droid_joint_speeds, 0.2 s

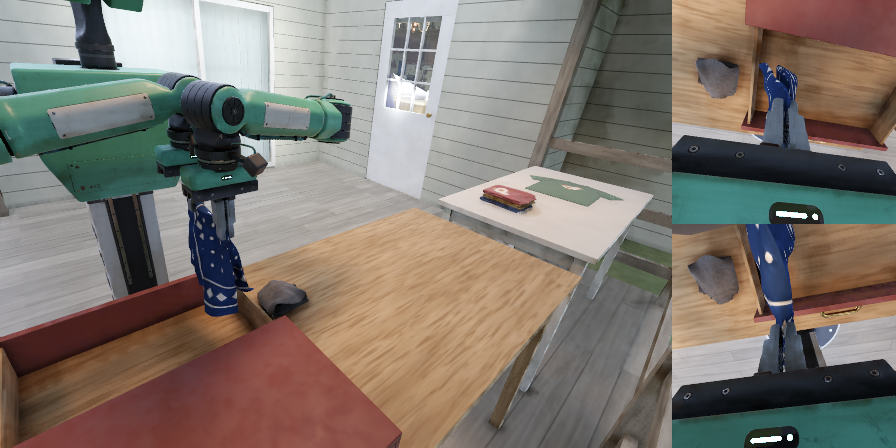R joints 93 11 -81 108 -83 99 -83, 442 55 1113, -1 0 -100, 0 -100 0, 4. L joints 93 25 -82 97 -86 99 73, 575 56 1110, -1 0 -100, 1 -100 0, 3. Torso joints 679. Base. Camera 1082 -153 1391, -66 62 -44, 66 75 7

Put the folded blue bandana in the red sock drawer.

[0.00, 0.01, 0.00, 0.01, 0.00, 0.00, 0.00, 0.95, 0.00, -0.01, 0.00, 0.00, 0.00, 0.00, 0.00, 0.95, 0.000, 0.000, -0.216, 0.00]
